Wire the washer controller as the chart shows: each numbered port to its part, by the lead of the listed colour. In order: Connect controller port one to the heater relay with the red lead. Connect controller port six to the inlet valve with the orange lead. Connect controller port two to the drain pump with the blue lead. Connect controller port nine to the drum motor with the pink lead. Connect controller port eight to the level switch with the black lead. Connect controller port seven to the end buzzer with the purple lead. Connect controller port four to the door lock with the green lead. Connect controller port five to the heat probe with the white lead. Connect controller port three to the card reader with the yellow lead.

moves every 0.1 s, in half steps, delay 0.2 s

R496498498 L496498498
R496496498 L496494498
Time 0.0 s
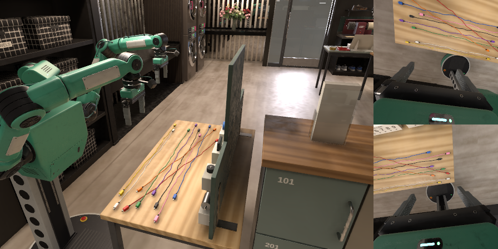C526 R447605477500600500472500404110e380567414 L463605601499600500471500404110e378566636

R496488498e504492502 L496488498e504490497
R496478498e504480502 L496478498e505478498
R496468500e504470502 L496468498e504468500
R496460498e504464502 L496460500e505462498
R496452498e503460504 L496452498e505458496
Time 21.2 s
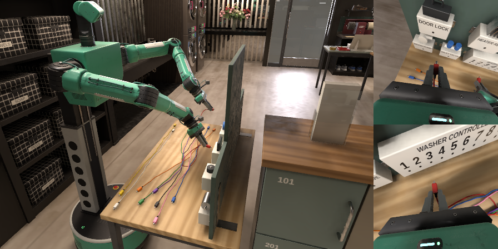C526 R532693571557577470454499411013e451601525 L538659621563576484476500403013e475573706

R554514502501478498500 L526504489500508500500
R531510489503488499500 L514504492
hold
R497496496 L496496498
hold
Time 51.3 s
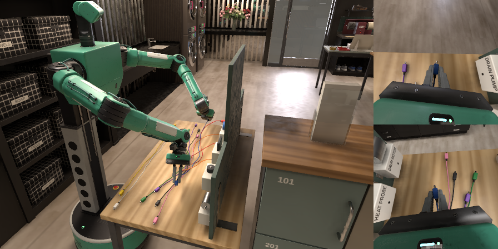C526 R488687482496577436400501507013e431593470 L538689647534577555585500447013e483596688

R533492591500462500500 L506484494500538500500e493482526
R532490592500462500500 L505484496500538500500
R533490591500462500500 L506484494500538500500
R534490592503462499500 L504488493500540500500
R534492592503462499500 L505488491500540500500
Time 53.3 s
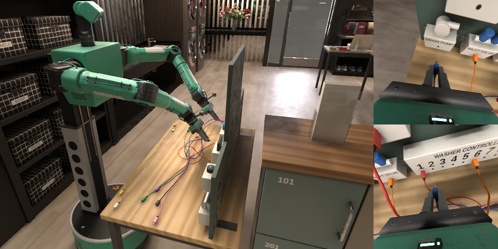C526 R533688569561576478467499406013e451598519 L554690636561577482471500404013e477589703

R522516489 L517516493
hold
L496498498
L496498498
hold
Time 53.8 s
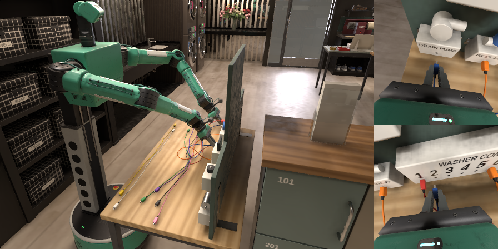C526 R542694566561576481470500405013e451602522 L561696634561577481469501405013e479592697

hold
R497500496
hold
hold
R496498498
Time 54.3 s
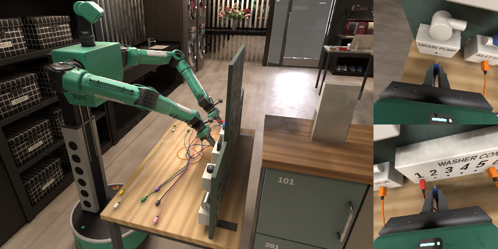C526 R542694566561577480469500405013e451602522 L561696634561577481469501405013e480592697

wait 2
R509492491 L512492500498500499500
R520486484 L526488498497502496500
R522488485 L528490495
R517494489 L522494494501500498500
R515498493 L517496493
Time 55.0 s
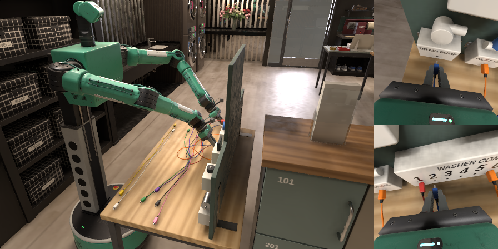C526 R545693564561577480469500405013e451602522 L565695634562576479468500405013e480592695

R518496492 L517496493
R522496489 L521496491
R526496489499500497500 L525496491
L523496492
hold
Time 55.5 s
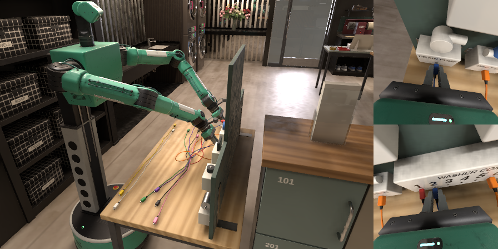C526 R548693563560578481469500405013e450604525 L568695633561576480469500405013e483592690

R509496496 L506496497e494514506
R502498496 L500498500e489518517
R496498498 L496496500
R496496498 L493496501
R496496498
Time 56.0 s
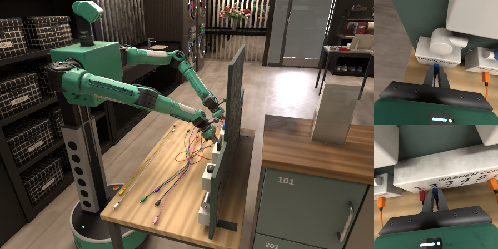C526 R548693563561577480469500405013e450603524 L569695633562576480469500405013e481593693

hold
hold
R496496498500500500515 L496496500500500500517
hold
hold
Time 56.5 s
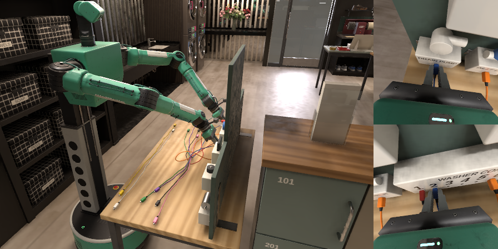C526 R548693563561577480469500405019e451603524 L569695633562576480469500405025e481594693

R496498498
hold
hold
R486488501 L490490501
R468468508 L477478505
R448448508500502500500 L461462508
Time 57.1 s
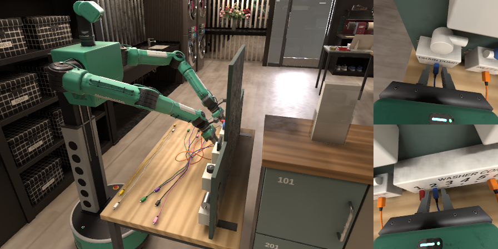C526 R548693563561577480469500405028e451602523 L568695633562576480469500405030e481593694

R427436504500504500500 L450448512
R414436487500510500500 L440442513500496500500
R411446467500516500500 L437442511500492500500
R411456449499520502500 L435446506500488500500e477476538
R414464437499522502500 L436448499500484500500e483478527
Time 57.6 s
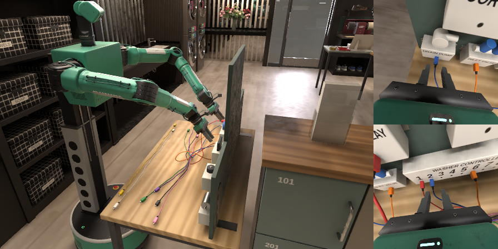C526 R531679563560576477465500407028e451587508 L557683636563576481471500404030e474587708

R418472425500526500500 L438458493500478500500
R424484413500532500500 L444472490500474500500
R436494404499536502500 L455486487500472500500
R445506397499536502500 L464496483500472500500
R451510394499538502500e475502450 L469504481500470500500
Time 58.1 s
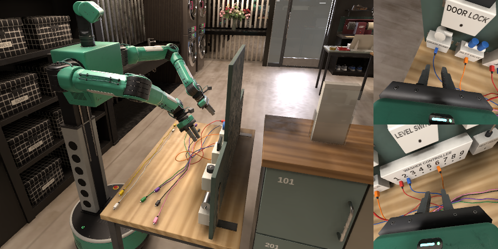C526 R510671544554576464444501417028e445580491 L541673636565576493489500401030e471585712

R452512392500538500500e471504448 L471508482500470500500
R453512394500538500500e470504450 L474510481500472500500
R452514396500538500500e467510452 L474512481499472502500e525516459
R454510397497538501500 L474514481500470500500e526516453
R454510397499536502500 L477512480498470499500
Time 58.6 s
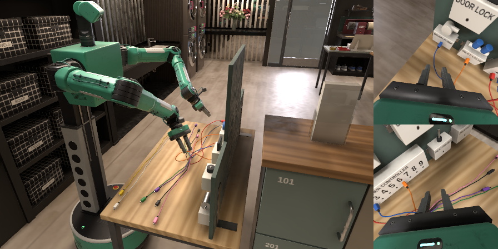C526 R498675516538577448419501441028e437581476 L534675631564576510516500401030e476589703

R452514396500538500500 L475514479500472500500
R452512396500538500500 L477512480500472500500
R452510396498536499500 L477512480500470500500
R453510399498536499500 L474514481500470500500
R453512402500538500500 L474514481500472500500e515522451
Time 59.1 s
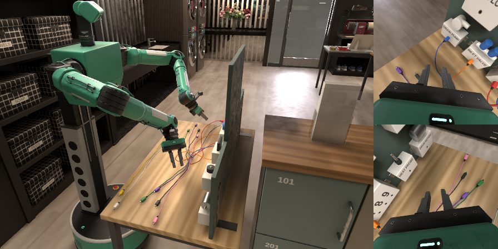C526 R486678488518577438404500472028e426583462 L528679626559576527542500409030e481595692

R453512402500538500500 L474514481500472500500e514520453
R455514403500536500500 L475516479500472500500
R455520407500534500500 L474522481500472500500
R459528416500530500500 L476532482500472500500
R463540425497526501500 L477544483500474500500
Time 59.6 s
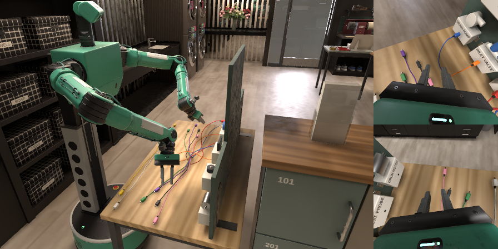C526 R474682461496577436400500506028e414585452 L522684621549576542565500424030e484602680

R470544438497522501500 L478548486500478500500
R476538453500518500500 L483542489498484499500e499530465
R482526470500512500500 L489528494498490499500
R491510488 L496512500
hold
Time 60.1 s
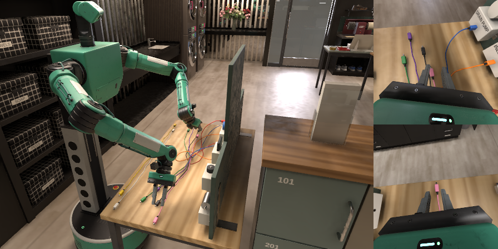C526 R466693444482576438404500527028e409592450 L517695617540577550579500438030e484611671

hold
hold
L497498501
hold
R500496504
hold
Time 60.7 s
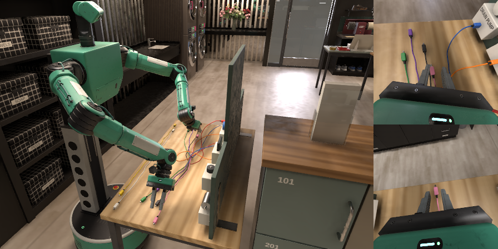C526 R466694443482576438404500528028e409592450 L516696616540577551579500439030e484611671

hold
hold
R498514495 L496510503
R496530486501502498500 L492522502
R495538484e508522511 L492534502
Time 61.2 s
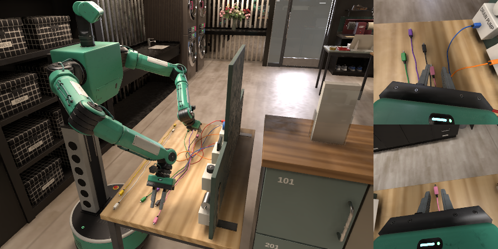C526 R466695443482576438404500528028e410592450 L516697617540577551579500439030e484611671

R494540485e511522513 L494536503
R497534489 L497530505500500500500
R497524494 L499524506
R497510496 L500512504
hold
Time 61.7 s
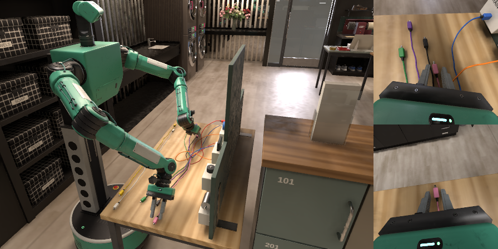C526 R466704439482577438404500529028e411598452 L515705617539577551579500439030e482616670

hold
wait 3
L501498503
hold
hold
hold
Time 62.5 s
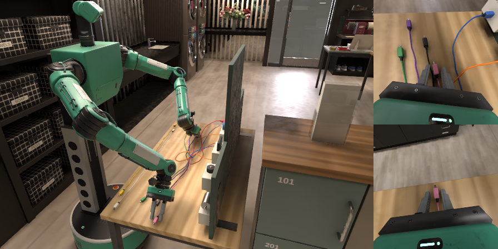C526 R465705439482577438404500529028e411598452 L516706618539577551579500439030e482616670

R499498502500500500472 L499500502500500500470
hold
L497498501
hold
R496498503
hold
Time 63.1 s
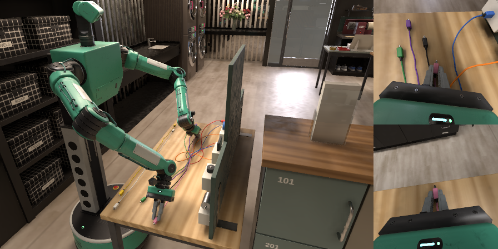C526 R466705439482577438404500529013e411598452 L516706618539577551579500439013e482616670

hold
hold
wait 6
R500474500500496500500e485500490 L498472499500502500500
R502446501500492500500e473488478 L497442496500504500500
R505430503500484500500 L498412492500506500500e515452515
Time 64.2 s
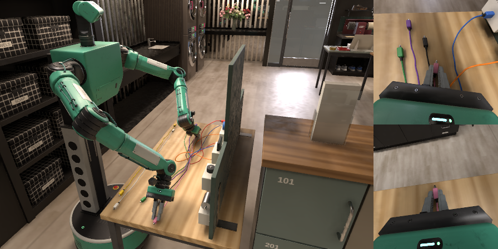C526 R465703439482577438404500527013e410598451 L516704617540577551579500438013e482615670

R509430505500476500500 L495398488500506500500e516444513
R511446506500470500500 L496396475500512500500e515448501
R512464507500466500500 L492406457502516501500e515458485
R514476508500464500500 L486432426502524501500e516472459
R514482508500464500500 L478458402500530500500e515486435
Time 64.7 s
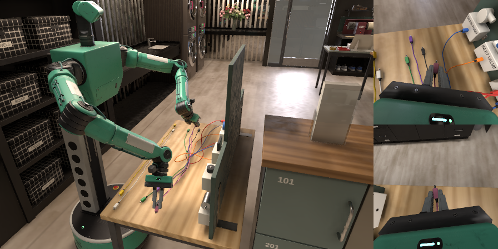C526 R468688440497577436400500505013e403588445 L515679611544577546572500431013e486602673

R512486507500466500500 L475480391500534500500e512496424
R513486509501466498500 L475488388500536500500e508498418
R512486511501466498500 L476492389500536500500e505498421
R512488511500464500500 L475492391498536499500e501498419
R514488512500464500500e476502489 L474492390498536499500e497500421
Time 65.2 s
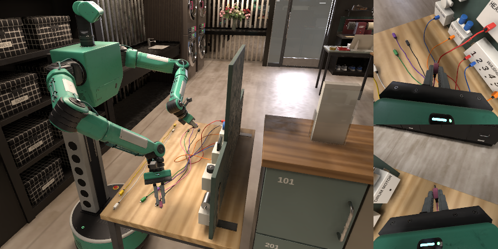C526 R472685442518577439404501473013e398584442 L509673583556577531548501412013e489600653

R511490513500464500500e468510487 L474492390500536500500e495498422
R511490513500466500500e472506489 L474490390500534500500e492496423
R514490512499466497500e480498491 L472490389500534500500e488496425
R514490512499464497500 L472490389497536501500e486496426
R513490514500464500500e477500492 L472492389497536501500e483494427
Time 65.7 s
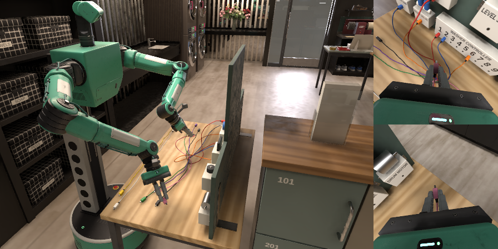C526 R476683444537577447418500443013e390584439 L502671552563577512517501402013e487599632

R513492514500466500500e473510492 L474492390500536500500e480494428
R514494512500466500500e476508494 L474492390500536500500e477498430
R517494511501464498500e479508493 L483502393498534499500e474504436
R518494512501464498500e481510494 L499516402497530501500e472510439
R523498512500464500500e492506498 L523536421499524502500
